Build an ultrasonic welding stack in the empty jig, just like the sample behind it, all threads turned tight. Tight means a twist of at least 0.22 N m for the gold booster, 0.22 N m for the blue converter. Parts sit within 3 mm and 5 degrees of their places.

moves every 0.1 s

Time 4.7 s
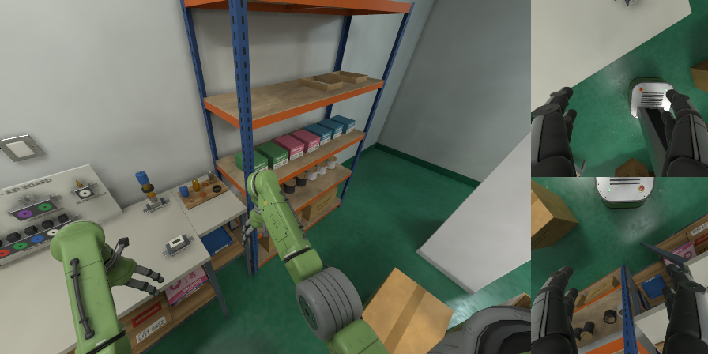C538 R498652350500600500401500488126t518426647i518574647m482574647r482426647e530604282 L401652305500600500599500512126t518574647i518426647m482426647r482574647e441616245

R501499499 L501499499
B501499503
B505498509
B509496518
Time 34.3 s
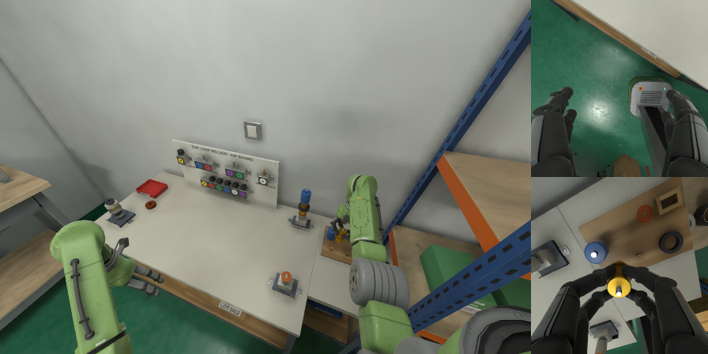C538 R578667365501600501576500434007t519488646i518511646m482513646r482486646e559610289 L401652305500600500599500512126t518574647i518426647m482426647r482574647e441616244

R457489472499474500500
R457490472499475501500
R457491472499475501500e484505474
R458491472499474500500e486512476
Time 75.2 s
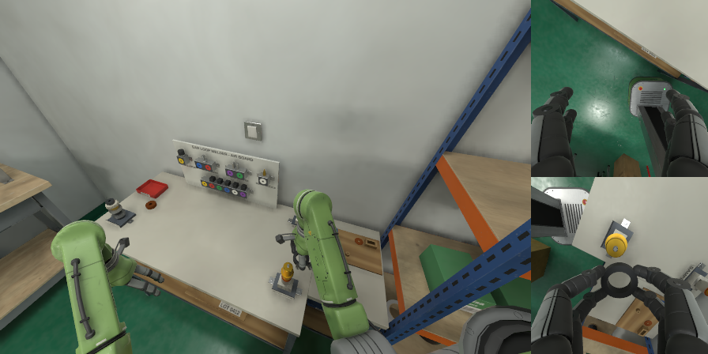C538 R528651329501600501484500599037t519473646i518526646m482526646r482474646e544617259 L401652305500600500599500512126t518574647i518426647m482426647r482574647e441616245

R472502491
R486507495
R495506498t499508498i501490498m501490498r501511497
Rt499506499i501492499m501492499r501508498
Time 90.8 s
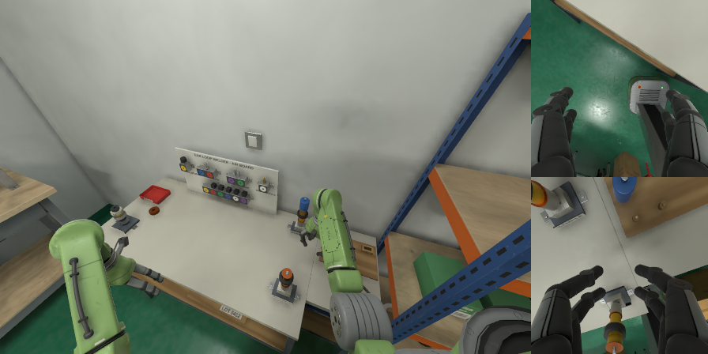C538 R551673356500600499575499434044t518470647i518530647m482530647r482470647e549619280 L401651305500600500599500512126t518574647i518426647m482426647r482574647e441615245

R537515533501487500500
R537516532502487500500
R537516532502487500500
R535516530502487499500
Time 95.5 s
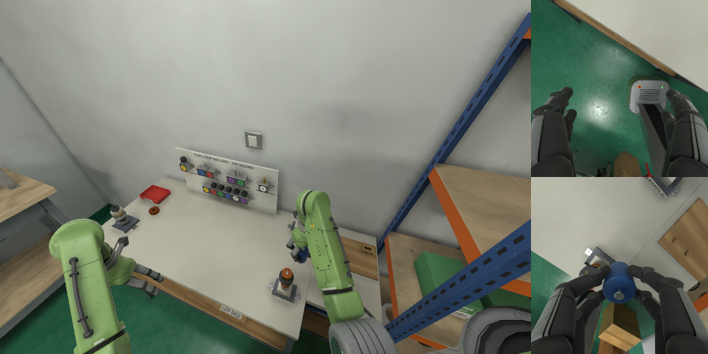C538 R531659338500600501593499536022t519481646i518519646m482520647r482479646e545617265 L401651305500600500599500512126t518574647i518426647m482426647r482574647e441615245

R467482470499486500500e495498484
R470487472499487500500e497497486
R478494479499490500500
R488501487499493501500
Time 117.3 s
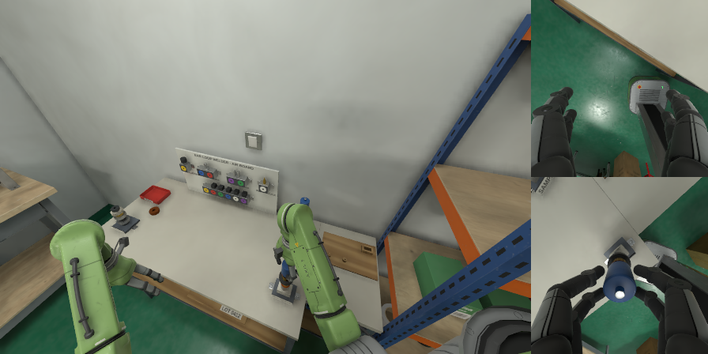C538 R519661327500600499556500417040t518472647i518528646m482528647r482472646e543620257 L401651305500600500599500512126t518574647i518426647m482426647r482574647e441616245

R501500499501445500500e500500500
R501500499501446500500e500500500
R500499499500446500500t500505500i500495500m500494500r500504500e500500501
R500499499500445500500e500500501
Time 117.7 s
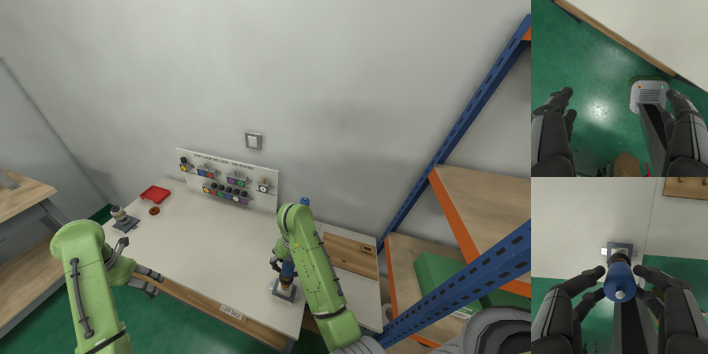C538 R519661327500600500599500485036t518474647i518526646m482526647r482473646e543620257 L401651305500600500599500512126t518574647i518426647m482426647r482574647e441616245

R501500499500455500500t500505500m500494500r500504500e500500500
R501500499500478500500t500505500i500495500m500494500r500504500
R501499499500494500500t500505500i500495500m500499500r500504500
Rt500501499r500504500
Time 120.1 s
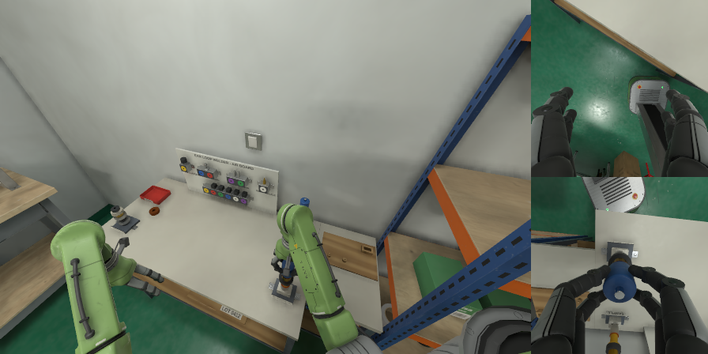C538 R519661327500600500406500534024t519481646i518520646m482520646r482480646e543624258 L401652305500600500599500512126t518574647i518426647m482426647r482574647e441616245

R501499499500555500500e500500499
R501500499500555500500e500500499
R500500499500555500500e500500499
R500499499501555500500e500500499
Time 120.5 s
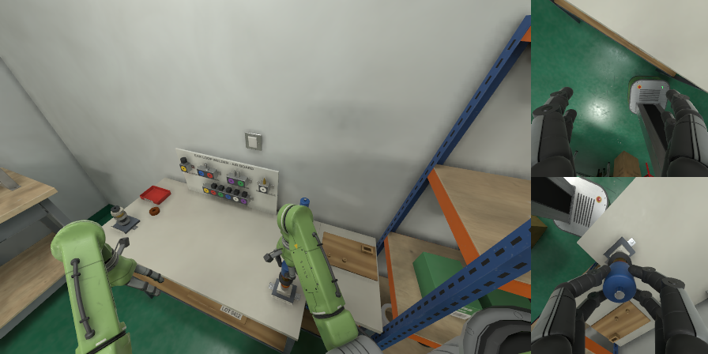C538 R519662327500600500462500592024t519481646i518520646m482520646r482480646e543623258 L401652305500600500599500512126t518574647i518426647m482426647r482574647e441616245

R500499499501554500500e500501499
R501500499500554500500t499508498i500489497m500488497r500510497e500502500
R501500499500555500500t500501500i500499500m500499500r500501500
R501500499500545500500t500499500i500501500m500501500r500499500
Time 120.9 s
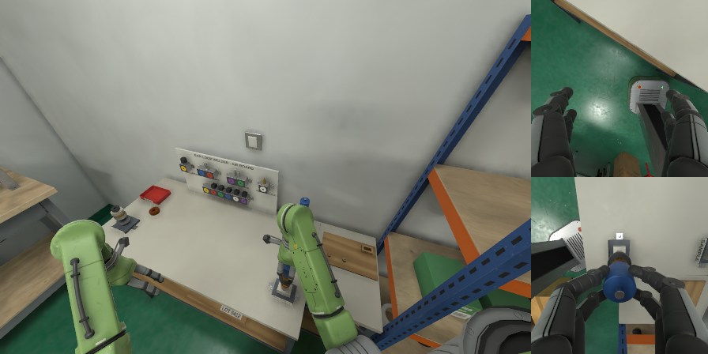C538 R519661327500600500541500591026t519479647i518521647m482521647r482479646e543624258 L401651305500600500599500512126t518574647i518426647m482426647r482574647e441616245

R500500499500523500500t500499500i500501500m500501500r500499500
Rt500498500i500502500m500501500r500498500
Rt500498500i500502500m500502500r500498500
Rt500493500i500507500m500506500r500493500
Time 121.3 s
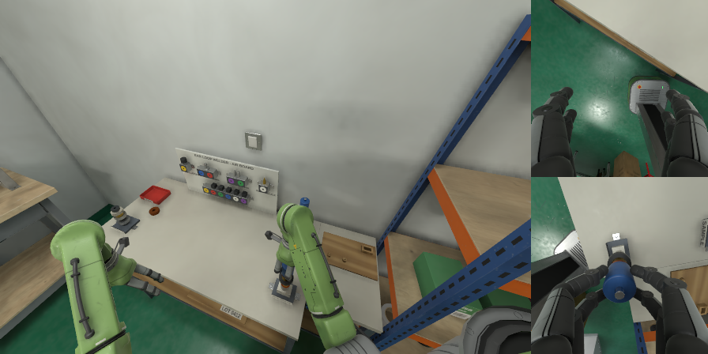C538 R519661327500600500551500586031t519477647i518523647m482523647r482477646e543626259 L401651305500600500599500512126t518574647i518426647m482426647r482574647e441616245

Rm500507499r500492500
Rt499496500i500504500m500505500r500495500
Rm500502500r500499500
R501499499500488500500
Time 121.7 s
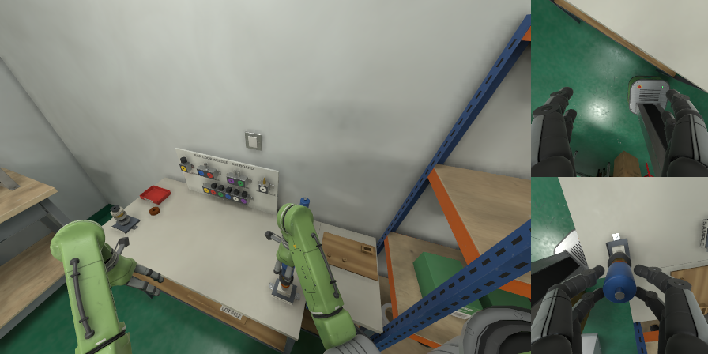C538 R519661327500600500549500587041t518472647i518528647m482529647r482471646e543626259 L401651305500600500599500512126t518574647i518426647m482426647r482574647e441616245

R501499499500467500500
R501500499500453500500e501490496 Le500501500
R500500499500449501500
R500499499500448501500
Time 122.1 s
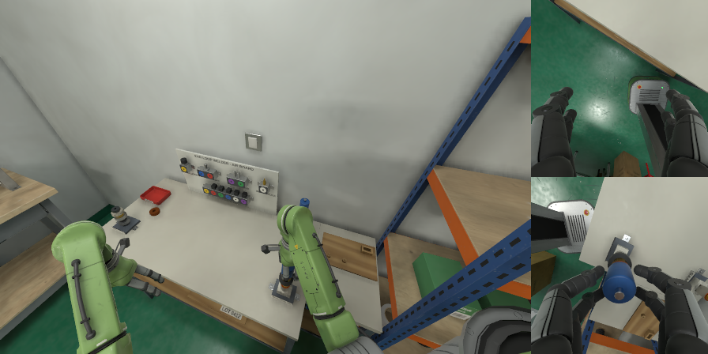C538 R519663327500600500482500598041t518472647i518528647m482528647r482472646e543623258 L401653305500600500599500512126t518574647i518426647m482426647r482574647e441617245

R501499499501448500500
R501499499501448500500e500499499
R501500499500448500500
R501499500500448500500e499500502
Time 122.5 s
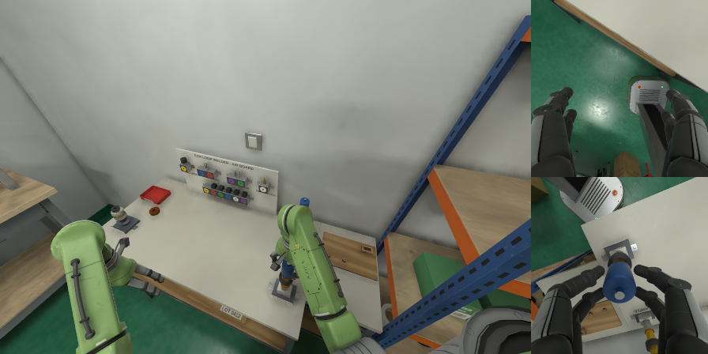C538 R519662327500600500417500556041t518472647i518528647m482528647r482472646e544620257 L401652305500600500599500512126t518574647i518426647m482426647r482574647e441616245

R500499499500448500500e499502502
R500499499500448500500
R500499499500448500500e500499501
R501500499500448500500e499502502
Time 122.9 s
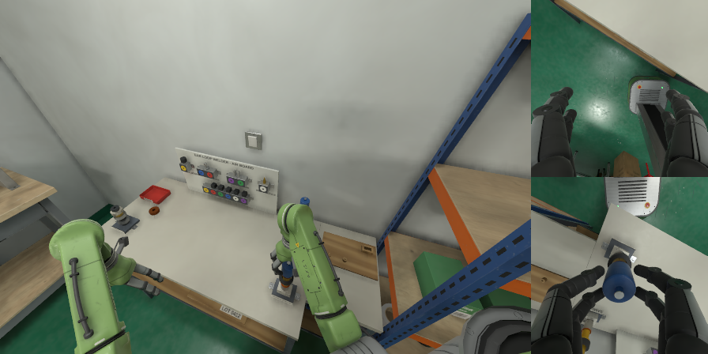C538 R519661327500600500402500480041t518472647i518528647m482528647r482472646e543619257 L401651305500600500599500512126t518574647i518426647m482426647r482574647e441615245

R501499499500448500500e500502501
R501499499500448500500e500499501
R500500499500448500500e500498500
R500500499500448500500e500499500
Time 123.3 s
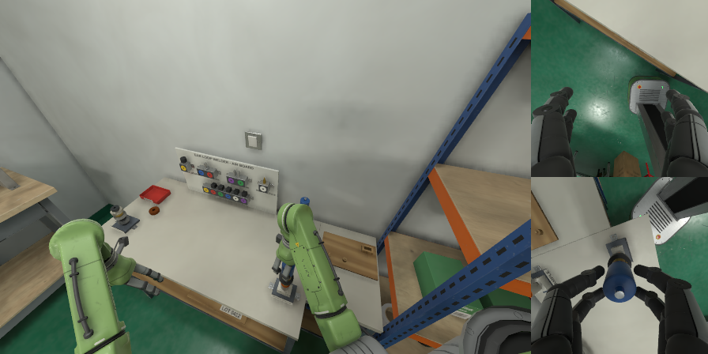C538 R519661327500600500445500416041t518472647i518528647m482528647r482472646e543620257 L401651305500600500599500512126t518574647i518426647m482426647r482574647e441616245

R501499499500448500500e500501501
R501499499500448500500e500501501
R501499499500448500500e500500500
R500499499501448500500e500502500 Le500499500
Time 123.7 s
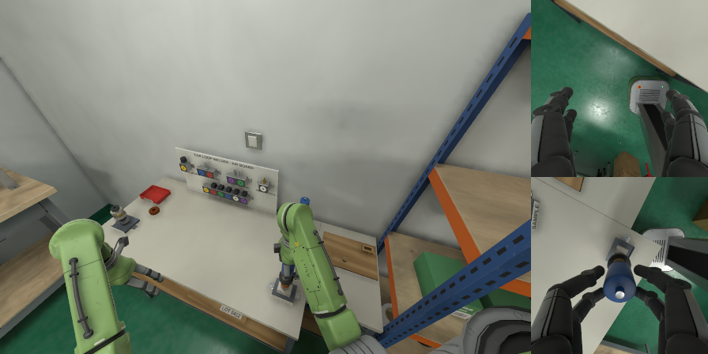C538 R519660327500600500521499402041t518472647i518528647m482528647r482472646e543619257 L401651305500600500599500512126t518574647i518426647m482426647r482574647e441616245

R500500499501448500500e500501500
R501500499500448500500e500499500
R501499499500448500500e500499501
R501499499500448500500t500506500i500495500m500495500r500505500e500500500
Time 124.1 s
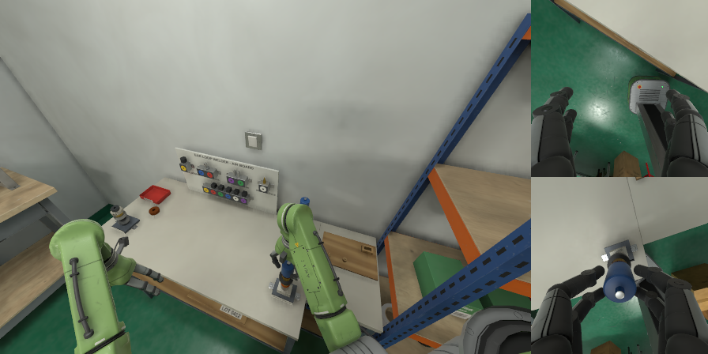C538 R519661327500600500584500446041t518472647i518528647m482528647r482472646e543620257 L401651305500600500599500512126t518574647i518426647m482426647r482574647e441615245

R500500499500448500500e500501500
R500500499500460500500t500506500i500495500m500495500e500502501
R501499499500480500500t500506500i500495500m500495500r500505500
R501499499t500506500i500495500m500495500r500504500
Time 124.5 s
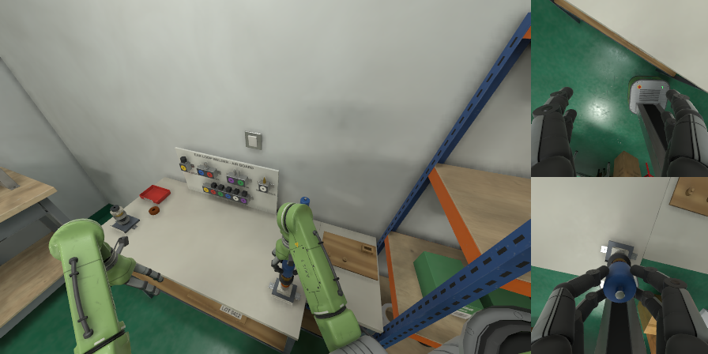C538 R519660327501600500600500491028t518479647i518523647m482523647r482477647e543620257 L401651305500600500599500512126t518574647i518426647m482426647r482574647e441615245

Rt500501500i500495500m500494500r500505500
Rt500505498i500495498m500494498r500505498
R501500499500513500500t500512495i500485494m500484494r500515495
R501500499500535500500t500518493i500477491m500476490r500523491
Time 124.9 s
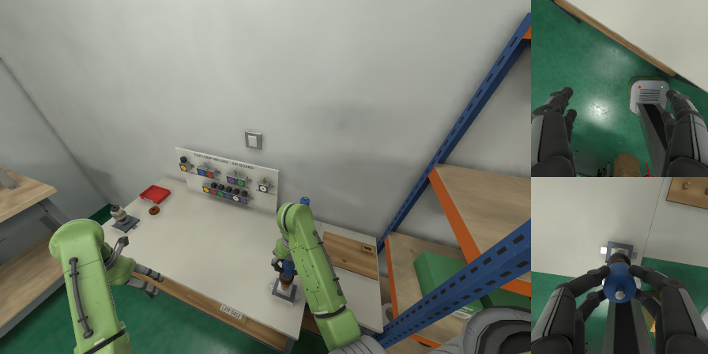C538 R519660327501600500597499476024t518481647i518520646m482521647r482479646e543620257 L401651305500600500599500512126t518574647i518426647m482426647r482574647e441615245

R500499499500550501500t500514495i500482494m500481493r500518494
R500499499500555500500t500514494i500482493m500481492r500518493e500503501
R501499499500555500500t500516494i500479492m500478491r500520492e500498499
R501499498500554500500t500517492i500477490m500476489r500523490
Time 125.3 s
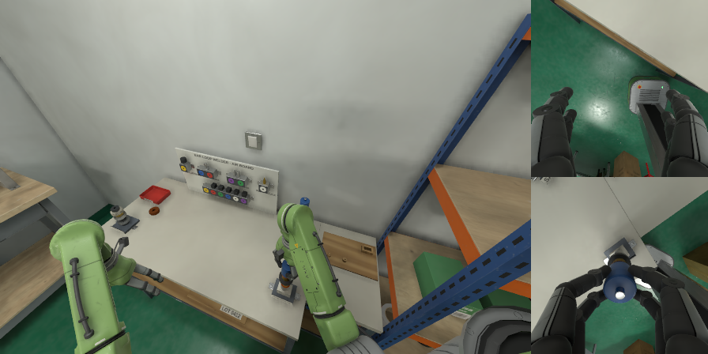C538 R519661327500600500548500412023t519482646i518520646m482520646r482480646e543622258 L401651305500600500599500512126t518574647i518426647m482426647r482574647e441616245

R500499498500555500500t499518493i500475490m500475489r500524490e500501501
R500499499500555500500e500498500
R500499499500555500500e500499501
R501499499500555500500e500500501
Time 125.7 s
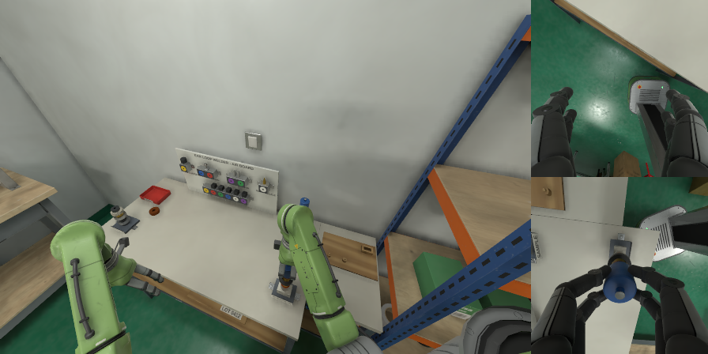C538 R519662327500600500468500405022t519482646i518520646m482520646r482481646e543623258 L401651305500600500599500512126t518574647i518426647m482426647r482574647e441616245

R500499499500555500500e500499501
R500499499500555500500e500499501
R500499499500555500500e500499501
R501499499500555500500e500500501
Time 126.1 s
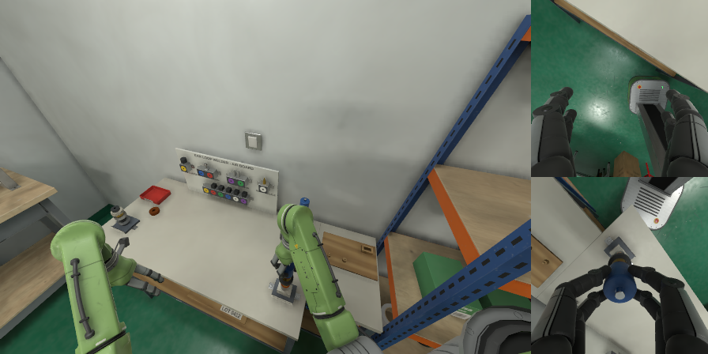C538 R519662327500600500408500460022t519482646i518520646m482520646r482481646e543623258 L401652305500600500599500512126t518574647i518426647m482426647r482574647e441616245

R501499499500555500500e500500500
R500499499500555500500e500499500
R500499499500555500500e500500500
R500499499500555500500e500500500
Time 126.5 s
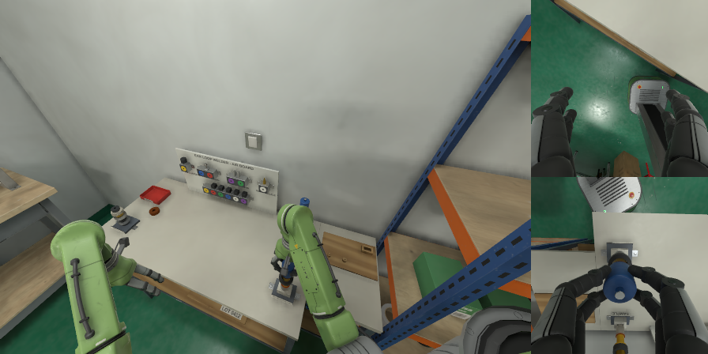C538 R519662327500600500409500541022t519482646i518520646m482520646r482481646e543623258 L401652305500600500599500512126t518574647i518426647m482426647r482574647e441616245

R501499499500555500500e500500500
R501499499500555500500t499515494i501480492m501479492r501520492e500500500
R501499499500555500500t499513495i501482493m501481493r501517493e500500500
R501500499501555500500t500516494i501480492m501479492r501520492e500500500
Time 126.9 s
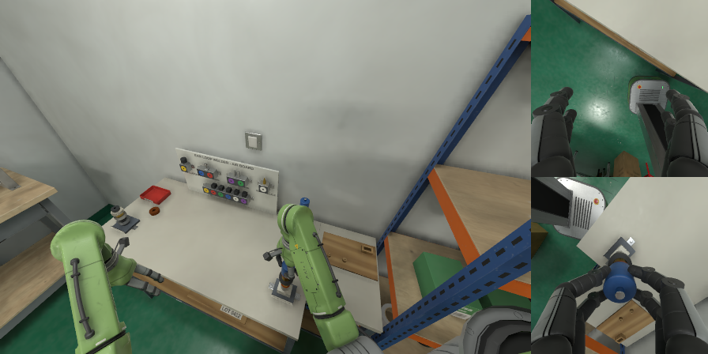C538 R519662327500600500468500595023t518481647i518519646m482521646r482481646e543623258 L401652305500600500599500512126t518574647i518426647m482426647r482574647e441616245

R501500499501544500500t500518493i501478491m501475490r501522491
R501499499500522500500t500519492i501477490m501474489r501523490
Ri501477490m501474489r501522490
R501499500500503500500i501477490r501522490
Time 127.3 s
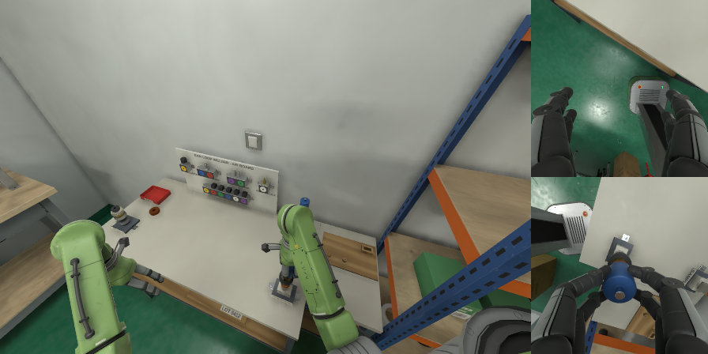C538 R519662327500600500495500600021t519482646i518519646m482520646r482482646e543624258 L401652305500600500599500512126t518574647i518426647m482426647r482574647e441616245

hold
R500499499
Rt500509497i500488496m500486496r500512496
Rt500499500i500499500m500499500r500501500
Ri500501500m500501500r500499500
Rt500499500i500502500m500502500r500499500
Rt500499500i500502500m500502500r500499500
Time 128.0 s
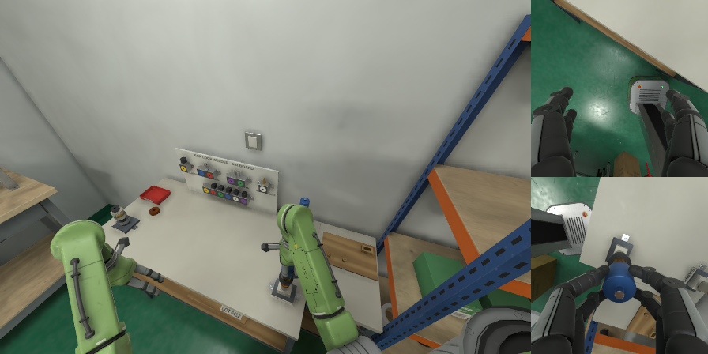C538 R519662327500600500496500600026t519479647i518521646m482522647r482479646e543624258 L401652305500600500599500512126t518574647i518426647m482426647r482574647e441616245

R501500499t500498500i500502500m500502500r500498500
Rt499494500i500506500m500505500r500494500
Rt499493499i500507500r500493500
Rt499496500m500503500r500493500
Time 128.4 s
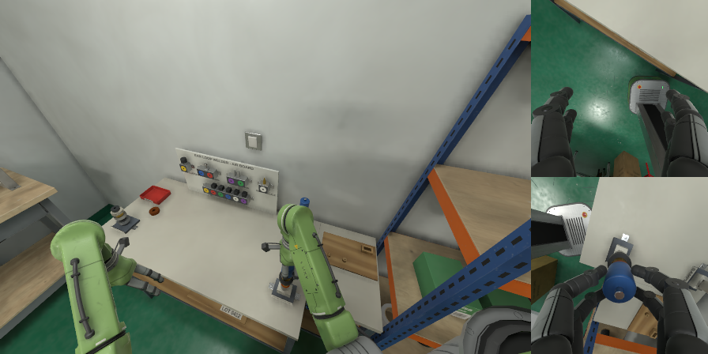C538 R520662327500600500497500600036t518474647i518526646m482526647r482475646e543624258 L401652305500600500599500512126t518574647i518426647m482426647r482574647e441616245

Rt500499500i500502500r500498500
Ri500499500
Rr500502500
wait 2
R500493499t500494500i500506501m500506500r500494501
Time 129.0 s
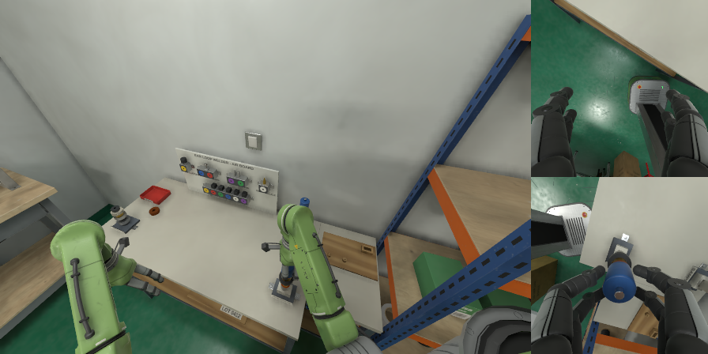C538 R519662327500600500498500600038t518473647i518527646m482527647r482473646e543624258 L401652305500600500599500512126t518574647i518426647m482426647r482574647e441616245

R500486500t500489500i500512501m500511500r500489501
R500478502t500485500i500515500m500515500r500485500
R499472507
R500476521
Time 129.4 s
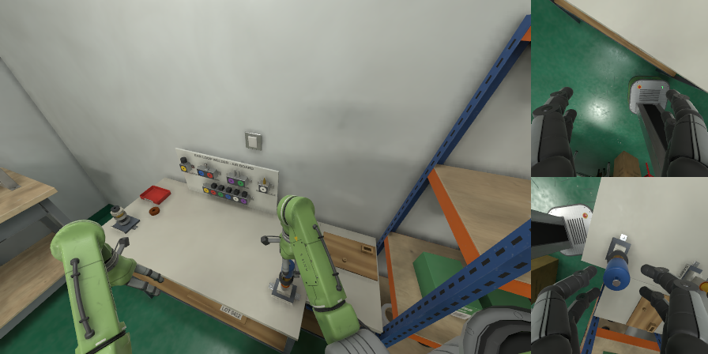C538 R519653329500600500497500600065t518459647i518540647m482540647r482460647e542617260 L401652305500600500599500512126t518574647i518426647m482426647r482574647e441616245

R503485534i500503500r500497500
R515489535
R528491529
R536494517
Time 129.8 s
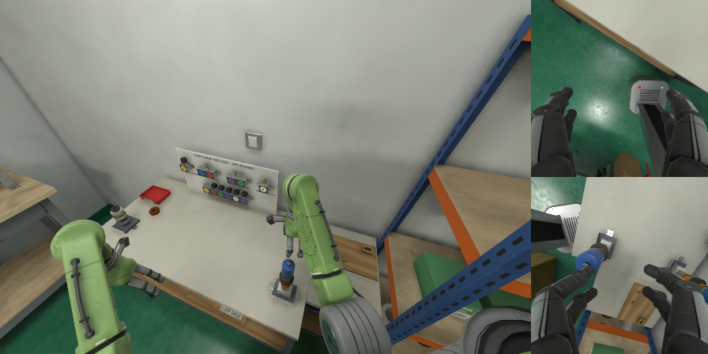C538 R525647343500600499498501600070t518457647i518543647m482543647r482457647e542611272 L401652305500600500599500512126t518574647i518426647m482426647r482574647e441616245

R537498505
R528502499
R516503498
R506503499
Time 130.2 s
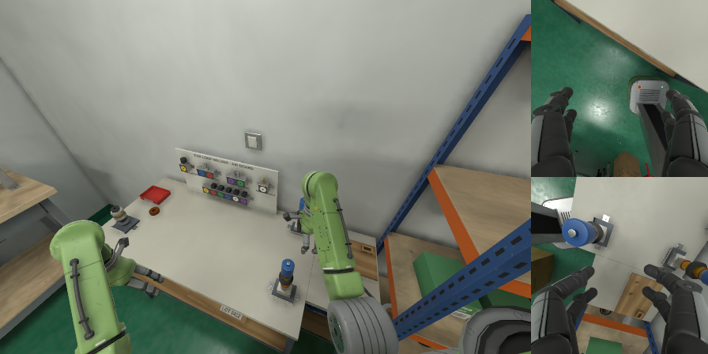C538 R537648345499600500497500600070t518457647i518543647m482543647r482457647e544612273 L401651305500600500599500512126t518574647i518426647m482426647r482574647e441616245

R501501500
hold
hold
hold
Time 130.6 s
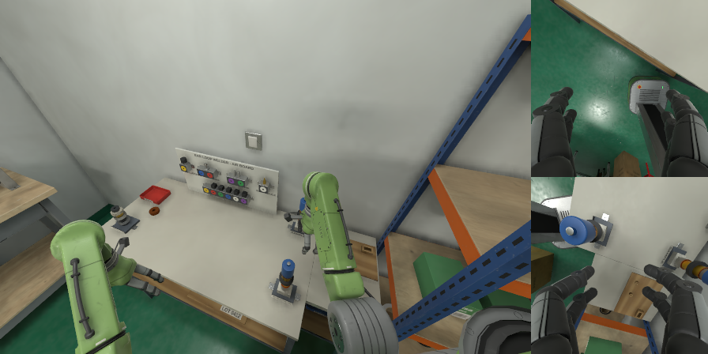C538 R537648345500600500497500600070t518457647i518543647m482543647r482457647e545612272 L401652305500600500599500512126t518574647i518426647m482426647r482574647e441616245

hold
hold
hold
hold
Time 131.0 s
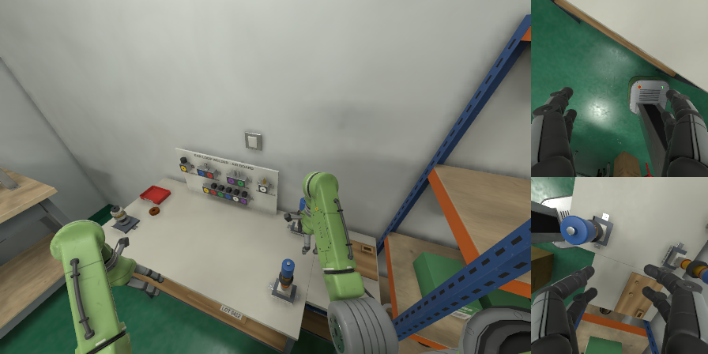C538 R537648345500600500497500600070t518457647i518543647m482543647r482457647e545612273 L401651305500600500599500512126t518574647i518426647m482426647r482574647e441616245

hold
hold
hold
hold
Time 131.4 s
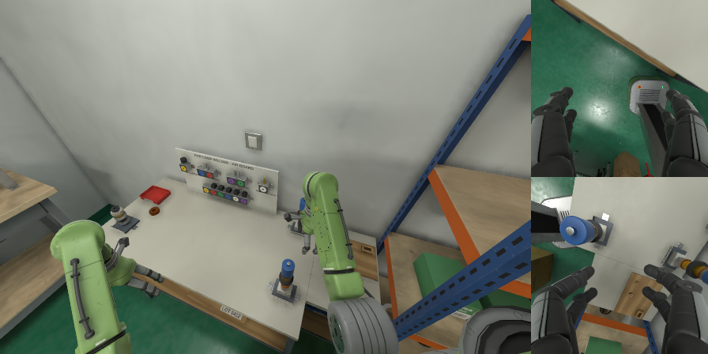C538 R537648345500600500497500600070t518457647i518543647m482543647r482457647e545612272 L401652305500600500599500512126t518574647i518426647m482426647r482574647e441616245

hold
hold
hold
hold
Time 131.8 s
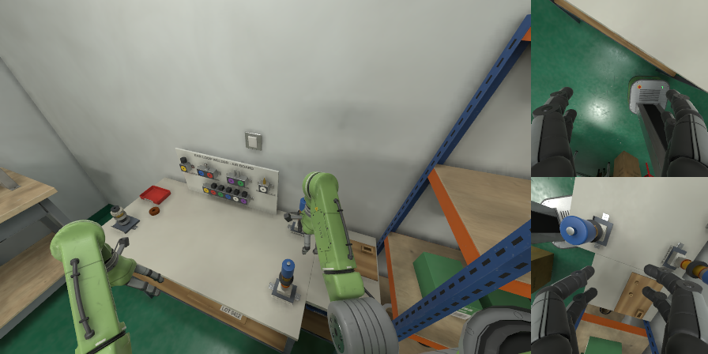C538 R537648345500600500497500600070t518457647i518543647m482543647r482457647e545612273 L401652305500600500599500512126t518574647i518426647m482426647r482574647e441616245

done
